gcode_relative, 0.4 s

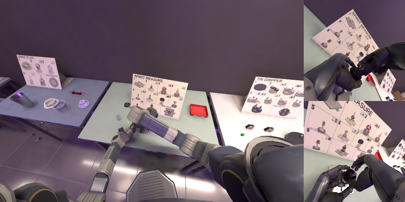R 467 -48 121, 1 1 -100, 69 -73 0, 35, tips 15 22 124, 24 72 125, 7 72 126, -10 40 66, -22 39 60. L 465 -43 96, -1 -100 0, -100 1 0, 28, tips 16 -17 125, 16 -74 125, 7 -45 62, -10 -43 56, -22 -42 50. Base. Head -9 50. Camera 110 -11 731, 64 -10 -76, -15 -99 0

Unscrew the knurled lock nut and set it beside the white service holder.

T1 G91 G1 X-0.5 Y0.4 Z0.3 A0.0 B-0.4 C-6.6 S35.4
T2 G91 G1 X0.0 Y0.4 Z-0.2 A0.0 B0.0 C0.0 S12.8
